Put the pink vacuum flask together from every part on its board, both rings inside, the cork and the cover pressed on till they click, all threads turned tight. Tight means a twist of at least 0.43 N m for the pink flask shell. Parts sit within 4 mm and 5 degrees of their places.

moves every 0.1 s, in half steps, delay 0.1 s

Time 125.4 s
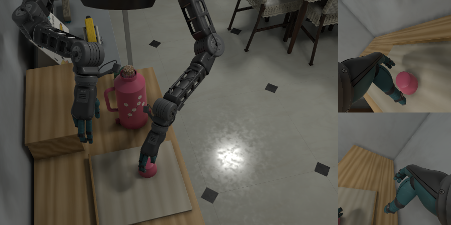C549 R434709416500600500485500401082t515498624i524596625m506595625r490541566e375674505 L473792444499600500545501589096t515510624i524396625m506397625r490460566e534729540

hold
hold
L493514500
L486528499502500499500
L484538500
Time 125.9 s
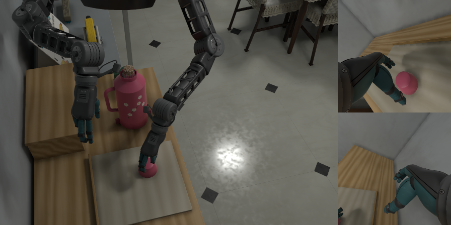C549 R434709416500600500485500401082t515498624i524596625m506595625r490541566e375674505 L472794444500600500545500589096t515510624i524396625m506397625r490460566e532730540

L489540497
L496542500
L498540501
L500536500
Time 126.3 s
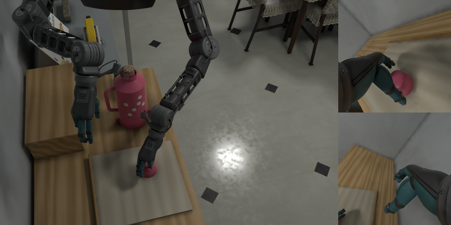C549 R434709416500600500485500401082t515498624i524596625m506595625r490541566e375674505 L470802444500600500545500589096t515510624i524396625m506397625r490460566e528732539

L499530498
L500516500
hold
hold
